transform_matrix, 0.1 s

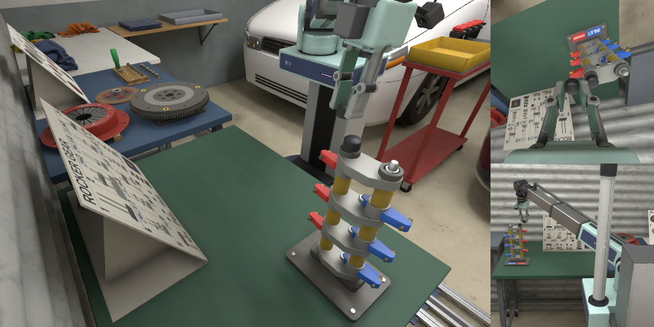R 680 555 1089, 10 -3 -99, 28 96 -1, 24. Camera 1031 759 1264, -49 -63 -60, -78 62 -2
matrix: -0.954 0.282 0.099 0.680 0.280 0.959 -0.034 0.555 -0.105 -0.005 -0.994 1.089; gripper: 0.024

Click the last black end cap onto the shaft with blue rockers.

matrix: -0.955 0.281 0.100 0.696 0.279 0.960 -0.032 0.618 -0.105 -0.002 -0.995 1.096; gripper: 0.001
